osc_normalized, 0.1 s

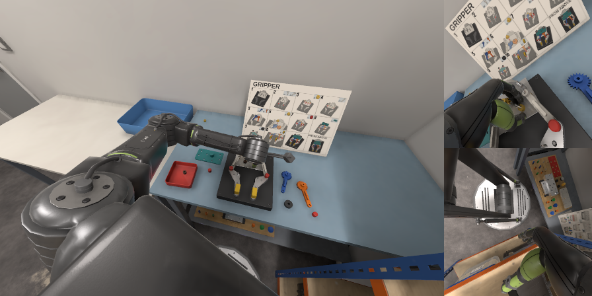R 1 -252 756, -43 -49 -76, 48 59 -65, 96, tips 15 -12 123, 21 106 124, 4 106 125, -13 107 122, -28 104 102. L 474 129 902, 1 -1 -100, -95 -33 0, 22, tips 15 -29 124, 24 -65 125, 7 -66 125, -10 -42 59, -22 -41 53. Base. Head 33 49. Camera 85 43 1425, 55 36 -76, 55 -84 0

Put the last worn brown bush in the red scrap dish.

[0.000, 0.000, 0.000, 0.000, 0.000, 0.000, -1.00, 0.000, 0.000, 0.000, 0.000, 0.000, 0.000, 0.000, 0.000, 0.000, 0.000, 0.000, 0.000, 0.000, 0.000, 0.000, 0.000, 0.000, 0.000, 0.000, 0.000, 0.000, 0.54, 0.000, 0.000, 0.000, 0.000, 0.000, 0.000, 0.000, 0.000, 0.000, 0.000, -0.008, 0.000, -0.007, -0.004, -0.009, 0.000, 0.000, 0.000, 0.000, 0.000]
